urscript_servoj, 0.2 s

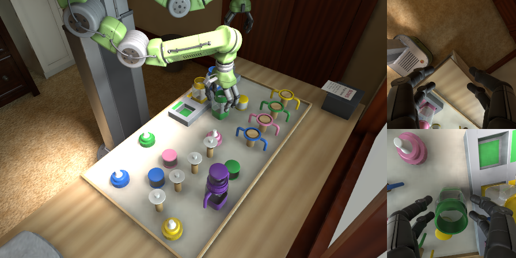R joints -34 8 31 65 132 132 -4, 462 65 78, 0 0 -100, -98 17 0, 72, tips 18 -44 146, 18 44 147, -18 44 147, -18 -44 146. L joints 58 -32 70 75 120 148 -70, 263 484 141, 0 0 -100, 68 74 0, 66, tips 18 41 146, 18 -41 146, -18 -41 146, -18 41 146. Torso joints 715. Base. Camera 883 -626 760, -43 54 -72, 78 62 0
servoj([-0.5998, 0.1411, 0.5446, 1.1411, 2.3002, 2.3065, -0.0697]) # right
rq_move(109) # right
set_thumb([0.018, -0.044, 0.146]) # right
set_index([0.018, 0.044, 0.147]) # right
set_middle([-0.018, 0.044, 0.147]) # right
set_ring([-0.018, -0.044, 0.146]) # right
servoj([1.0037, -0.5562, 1.2151, 1.3120, 2.0914, 2.5835, -1.2260]) # left
rq_move(121) # left
set_thumb([0.018, 0.041, 0.146]) # left
set_index([0.018, -0.041, 0.146]) # left
set_middle([-0.018, -0.041, 0.146]) # left
set_ring([-0.018, 0.041, 0.146]) # left
set_torso([0.715])
set_base([0.000, 0.000, 0.0000])

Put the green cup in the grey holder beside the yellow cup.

servoj([-0.5996, 0.1424, 0.5407, 1.1418, 2.3050, 2.2992, -0.0650]) # right
rq_move(108) # right
set_ring([-0.018, -0.043, 0.146]) # right
set_base([0.000, 0.000, 0.0001])
